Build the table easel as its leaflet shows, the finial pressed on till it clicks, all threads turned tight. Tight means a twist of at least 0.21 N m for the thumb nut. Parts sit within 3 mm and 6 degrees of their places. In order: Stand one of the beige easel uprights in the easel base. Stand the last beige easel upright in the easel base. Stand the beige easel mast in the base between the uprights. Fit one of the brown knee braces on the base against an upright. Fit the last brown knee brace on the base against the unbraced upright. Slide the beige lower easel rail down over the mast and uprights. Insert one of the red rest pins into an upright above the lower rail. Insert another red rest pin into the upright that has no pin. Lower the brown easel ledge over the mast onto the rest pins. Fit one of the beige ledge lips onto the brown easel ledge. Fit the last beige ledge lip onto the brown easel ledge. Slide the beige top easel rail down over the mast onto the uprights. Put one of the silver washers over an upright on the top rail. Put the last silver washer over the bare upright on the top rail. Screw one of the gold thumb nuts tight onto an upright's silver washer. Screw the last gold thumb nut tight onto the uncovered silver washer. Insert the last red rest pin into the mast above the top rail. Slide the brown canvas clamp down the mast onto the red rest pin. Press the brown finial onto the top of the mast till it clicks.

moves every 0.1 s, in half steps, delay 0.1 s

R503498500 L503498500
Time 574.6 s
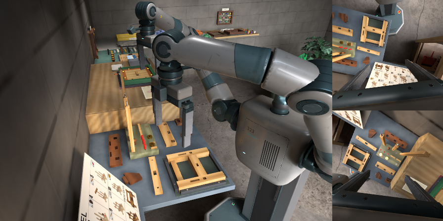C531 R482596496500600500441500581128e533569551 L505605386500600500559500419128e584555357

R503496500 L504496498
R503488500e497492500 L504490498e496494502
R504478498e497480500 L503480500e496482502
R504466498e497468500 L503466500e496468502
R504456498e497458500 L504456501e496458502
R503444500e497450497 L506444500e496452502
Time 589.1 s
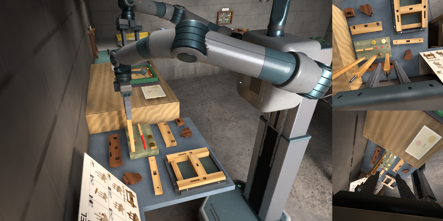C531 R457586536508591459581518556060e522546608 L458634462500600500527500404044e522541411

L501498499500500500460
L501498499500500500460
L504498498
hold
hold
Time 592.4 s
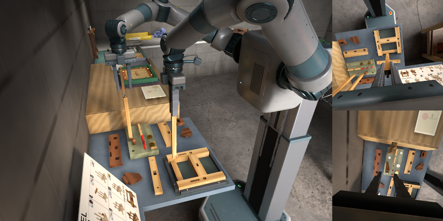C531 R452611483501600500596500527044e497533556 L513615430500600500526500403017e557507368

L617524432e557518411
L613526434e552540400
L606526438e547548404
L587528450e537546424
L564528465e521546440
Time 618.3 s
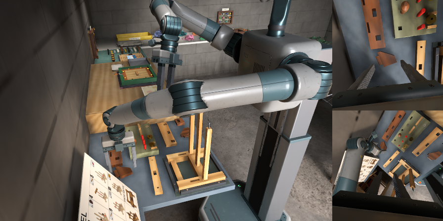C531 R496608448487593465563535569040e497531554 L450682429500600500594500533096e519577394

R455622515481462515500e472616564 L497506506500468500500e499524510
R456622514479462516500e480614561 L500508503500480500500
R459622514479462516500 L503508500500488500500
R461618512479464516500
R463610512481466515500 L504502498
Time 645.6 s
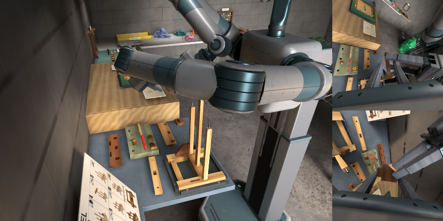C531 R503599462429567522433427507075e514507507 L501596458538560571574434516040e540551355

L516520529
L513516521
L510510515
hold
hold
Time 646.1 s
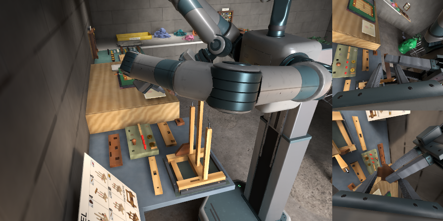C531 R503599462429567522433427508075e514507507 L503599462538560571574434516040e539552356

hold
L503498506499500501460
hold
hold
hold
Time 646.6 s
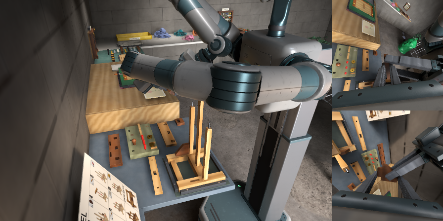C531 R503599462429567522433426508075e514507507 L503599462538560570574435516013e539552356

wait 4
R501498501500500500519
hold
L501500501
hold
R507494501
R514488500
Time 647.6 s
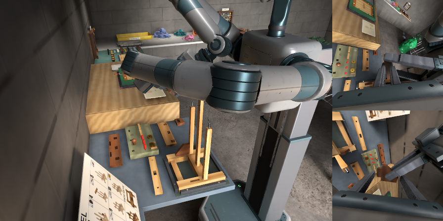C531 R503599462429567522433427508094e514507507 L503599462538560570574435516013e539551356

R527476495
R542462491
R546456489 L504502498501502501500
R541460489 L505510491504506504500
R528474494 L504524479507514507500
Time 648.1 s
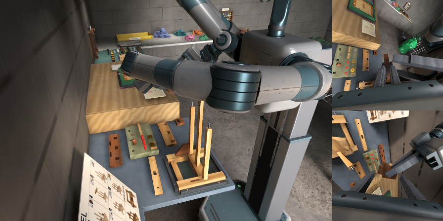C531 R509593460429567522433426508094e519503506 L503599462538560570574435515013e539552355

R516486498 L503540465510524510500
L503554453513532512500
L506564445514538514500
L507568440516540515500
R504498501 L509568439516540515500
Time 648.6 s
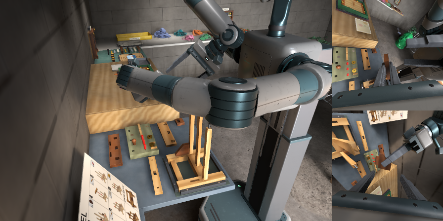C531 R511591459429567522433427508094e520502505 L504609453547557567580441495013e538565354

L511570439517542517500e492558506
Re499500501 L513570440517542517500
L514572442517542517500
L517572442516540515500
L521574443516540515500
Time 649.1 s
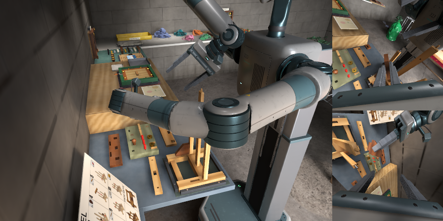C531 R512591459429567522433426508094e521501505 L506624440559555559580453463013e537576354

L527574446516540515500
L533574448516542515500
L537574452517542517500
L541572454517542517500
L544572457517540517500
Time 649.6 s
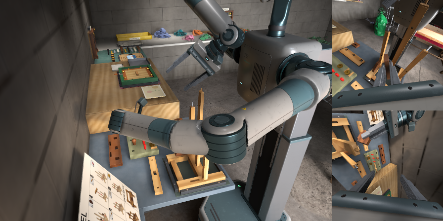C531 R512591459429567522433427508094e521501505 L512640428568556547570469436013e538587354

L549574458516540515500
L551574461516540515500
L553572462516542515500e513534493
L553572465517542517500e514530491
L550570465517540517500
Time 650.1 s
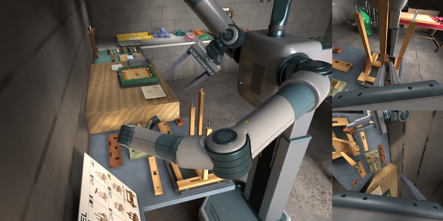C531 R512591459429567522433427508094e521501505 L522656419574559533550485415013e541595351

L552570466516538515500
L545566471514534514500
L536560477512528511500
L522546485507518507500
L513532493
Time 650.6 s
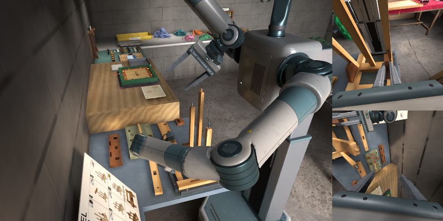C531 R512591459429567522433426508094e521501505 L531670413574564521528499404013e545602349

L506518500500504503500
hold
L503502503
hold
hold
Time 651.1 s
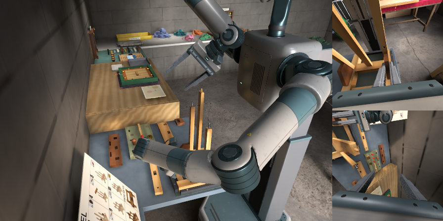C531 R512591459429567522433427508094e521501505 L532674412574565519525500403013e545603349

hold
hold
hold
L499498504
hold
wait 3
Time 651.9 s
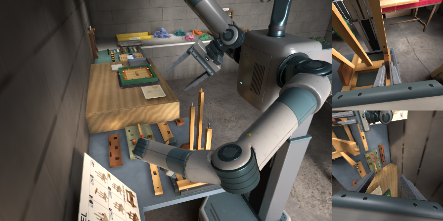C531 R512591459429567522433426508094e521501505 L531674412574565520525500403013e545603349

L503498503
L504500504
L504504504
L504508504
L503510503
L502512504
L500514503
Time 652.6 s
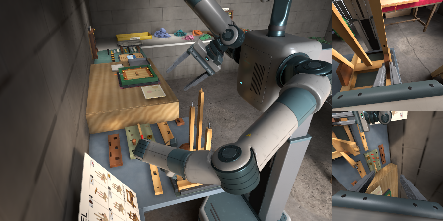C531 R512591459429567522433426508094e521501505 L532676412574564519526500403013e545604349

L502516504
L503496503
L500486503
hold
hold
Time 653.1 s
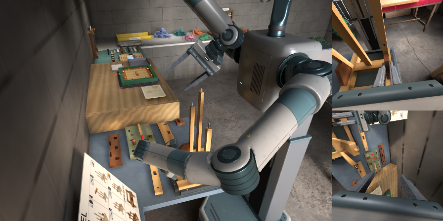C531 R511591459429567522433427508094e521501505 L532676412574565519525500403013e545604349

hold
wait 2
L502496504
L502494504
L502492504
L501492501
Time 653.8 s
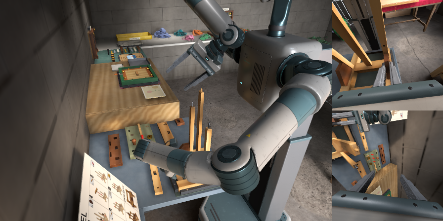C531 R512591459429567522433427508094e521501505 L532675413574565519525500403013e545604349

L501494501
hold
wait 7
L503500500
L503504500
L503508500
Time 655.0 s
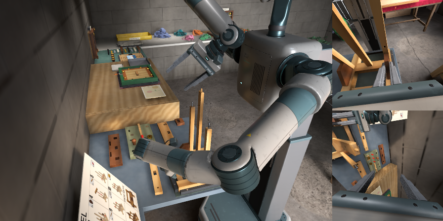C531 R512591459429567522433426508094e521501505 L532675412574565520525500403013e545604349

L503510503
L503512503
L501512501
L501514501
L500512503
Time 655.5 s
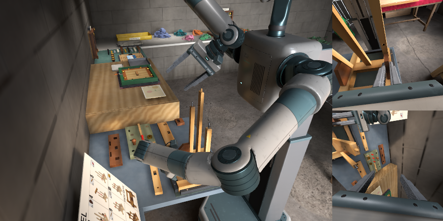C531 R512591459429567522433427508094e521501505 L532678412574565520526500403013e545606350

L503510503
hold
hold
L503500503500500500510
hold
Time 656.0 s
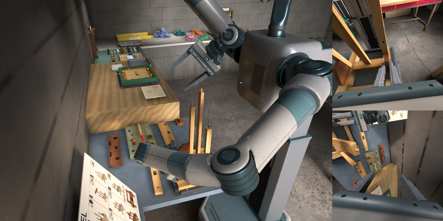C531 R512591459429567522433426508094e521501505 L532679412574564520525500403015e545606350

hold
L496494502
L487486499
L472474498500498500500
L459462497
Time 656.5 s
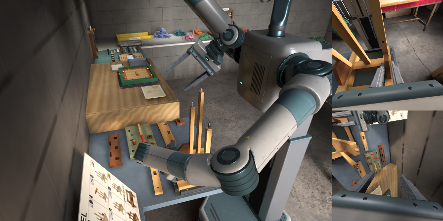C531 R512591459429567522433426508094e521501505 L531678412574564520526500403023e545606351

L448456508499492501500
L441456527499484501500
L442464555499472501500
L445472578497462500500e477492527
L447476593497456500500e478492526
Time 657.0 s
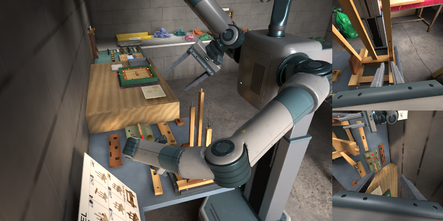C531 R512591459429567522433426508094e521501505 L519671417571565527536500407023e540603355

L446480600497454503540e484498523
L446480603497452503540e486502520
L449482603499452501540e486502520
L449484603499452501500e488502519
L450484604499452501500
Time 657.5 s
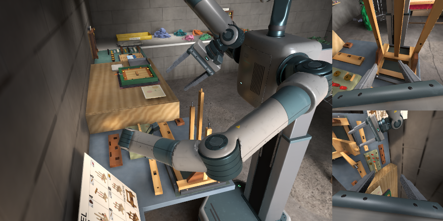C531 R512591459429567522433426508094e521501505 L508667437558566548565498424080e537602359

L453486604497452503500
L457488606497452503500
L461490607497452503500
L463492608500452503500
L467494610500452503500
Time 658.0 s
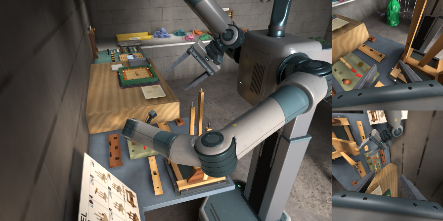C531 R512591459429567522433427508094e521501505 L498665459538568563587498450080e535602362

L470496610500452503500e486494520
L477502608497452503500
L481506607497452503500
L494518602497450503500
L506528592497450503500
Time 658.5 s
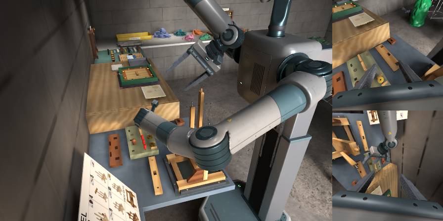C531 R512591459429567522433427508094e521501505 L492665481514570570598498483080e531599368

L519534573499456501500e474456533
L527534548500466503500e474444533
L529532528501472501500e477442530
L530532518500476500500e484466526
L536536515499478499500e500524508
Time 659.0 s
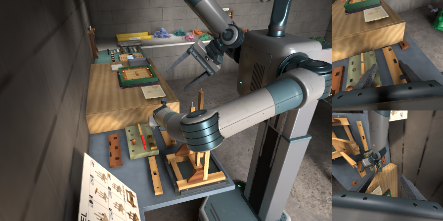C531 R512591459429567522433426508094e521501505 L495673493492570571599500511080e526588374

L540544513499476499500e524592487
L533542509500478500500e535616478
L518532504500482503500e531590482
L507518501e517546491
Le507520498
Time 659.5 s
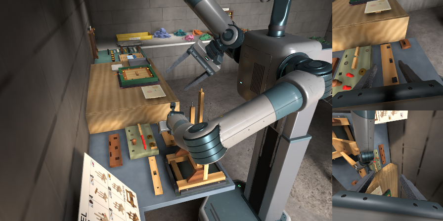C531 R512591459429567522433427508094e521501505 L501681495482571569597500525080e531605371

hold
L501500501
hold
hold
hold
L501504501
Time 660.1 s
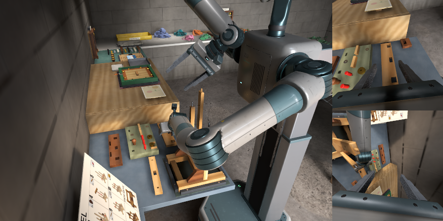C531 R512591459429567522433427508094e521501505 L501681495482571568597500526080e531606371

L501510501
L503522500
L503530500
L503536500
L501536501
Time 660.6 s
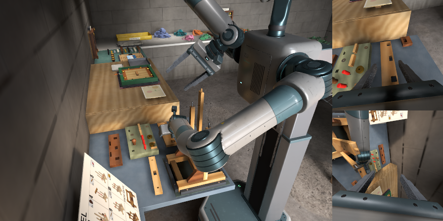C531 R512591459429567522433427508094e521501505 L501686495482571568597500526080e532610372

L501530501
L501522501
hold
hold
hold
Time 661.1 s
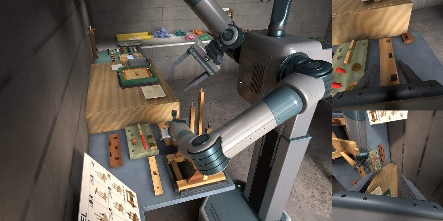C531 R512591459429567522433427508094e521501505 L501691495482571568597500526080e533613373

L503500500500500500460
L503500500500500500460
L503500500500500500460
L501500501500500500490
L501498501500500500490
L501488501500500500490e493484502
L500474497e490472499
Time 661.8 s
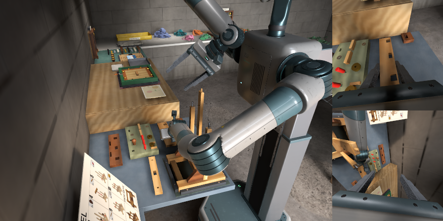C531 R512591459429567522433427508094e521501505 L501691495482571568597500526057e533612373

L490450487497496500500
L478430471497494500500
L462416450494490500500
L448410430494488500500e498402453
L443404421494486500500e502394452
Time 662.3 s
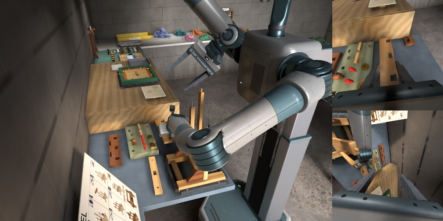C531 R512591459429567522433427508094e521501505 L496679489479572566596501530057e532600367

L446400415494484500500e509392450
L453394416494486500500
L460390417494486500500
L470386421497488500500
L480382425500490500500e540408444
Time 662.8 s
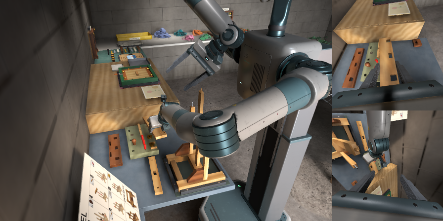C531 R512591459429567522433426508094e521501505 L486658472473575560592502539057e536578356

L489378428503490500500e548418441
L498374432506492500500e555426439
L507372438510494501500e562436438
L516370443511496503500
L523370447516496504500
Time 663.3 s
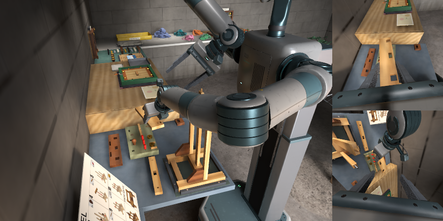C531 R512591459429567522433426508094e521501505 L484632456469573561589501545057e548562342

L530368448517498505500
L536368451520498508500
L541368451521498509500e590488434
L546372449524496512500e599494434
L545376444526496514500e605506434
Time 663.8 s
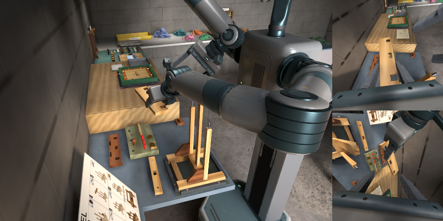C531 R512591459429567522433427508094e521501505 L491605445464563569588499547057e567557328

L544384434523494519500e613512437
L541394420519492521500
L533414402508490521500
L529434386493488519500
L530460382479490513500
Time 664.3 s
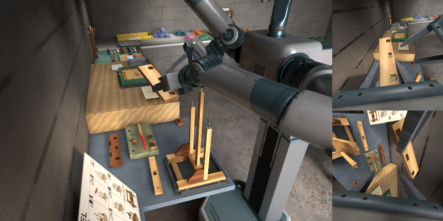C531 R512591459429567522433427508094e521501505 L499583428452548574585505552057e591560316

L537480386468494505500
L552496411463504495500
L571502443464514488500e537478496
L590506492471522481500
L604508536481530476500
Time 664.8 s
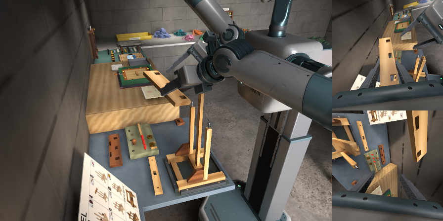C531 R512591459429567522433426508094e520501505 L509580408453563562586516549057e604557314

L610510570492532476500
L608512587501532476500
L589516580504526479500e469492509
L568520565505520483500e473496508
L542518543
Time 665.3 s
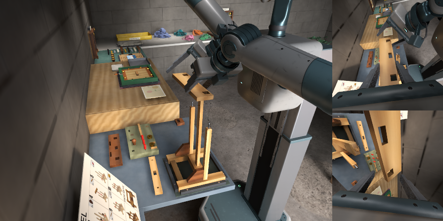C531 R512591459429567522433427508094e520501505 L530583421477571567595504530057e600554315

L522516524503506494500
L510510510
hold
hold
hold
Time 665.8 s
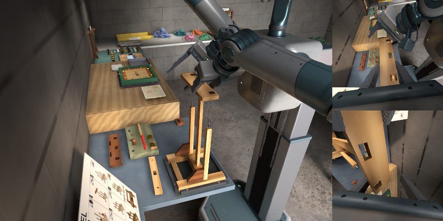C531 R512591459429567522433426507094e521501505 L533585424480570569596500527057e600555315

L503504506
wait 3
L504502504496504499500
L506504506493506499500
L506506506
L504512507
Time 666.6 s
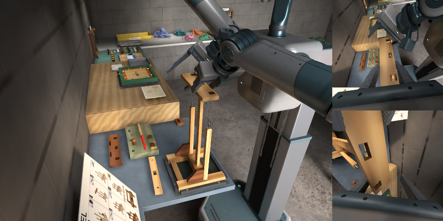C531 R512591459429567522433426507095e521501505 L533585424481571568596500526057e599555315

L506516506
L506518506
L504518504
L504518504
L504518504
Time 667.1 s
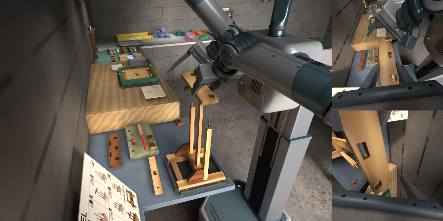C531 R512591459429567522433426507095e521501505 L533588425482571568597500526057e599556315

L504518504
L504518504
L506518506
L506518506
hold
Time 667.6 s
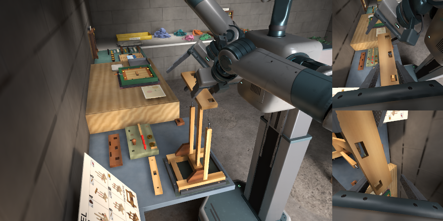C531 R512591459429567522433426507095e521501505 L533591425481570569596500526057e599558315

L506510503
hold
hold
hold
L504510504493504499500
L504520504490504499500
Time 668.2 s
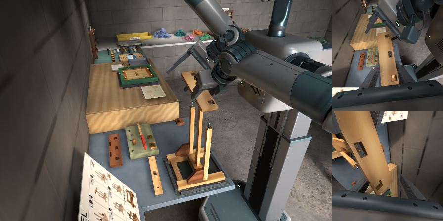C531 R512591459429567522433426507095e521501505 L533592425481570568596500526057e599558314

L504540504487504499500
L504562504487504499500e480502506
L506584503
L506598503
L504608501491502497500
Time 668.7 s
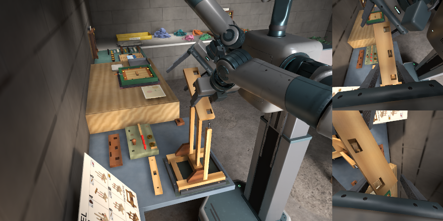C531 R512591459429567522433426507094e521501505 L533601425482572567597501525058e598560314

L504618504
L502608504491502497500
L500602506
L502598507
L503602506e492540500
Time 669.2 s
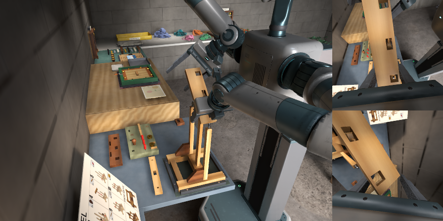C531 R512591459429567522433427508094e520502505 L533619424484575564597499525058e595567314

L503612506e492542500
L503626506
L500628506
L502624504
L503622503
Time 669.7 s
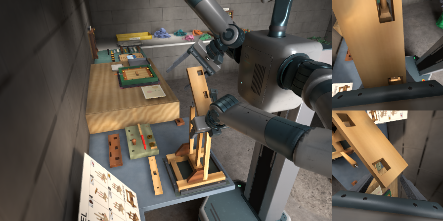C531 R512590459429567522433427508094e521502506 L533637425485578561597499524058e591573315

L504638504
L500618506506498503460e493560504
L502580504500500503460
L504546507500500503460
R503498506 L500494506500500500500
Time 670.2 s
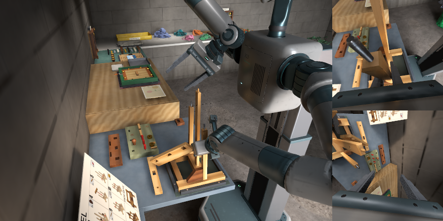C531 R512590459429567522433426508094e521501505 L535658425484575564597499524019e591584315

hold
L490490502
hold
hold
hold
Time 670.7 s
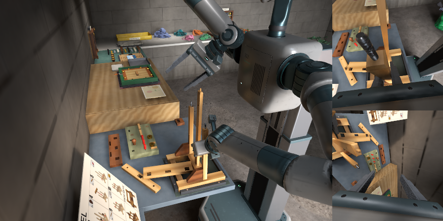C531 R512591459429567522433426508094e520501505 L535658425486575565597496525018e591584315

hold
hold
hold
hold
hold
hold
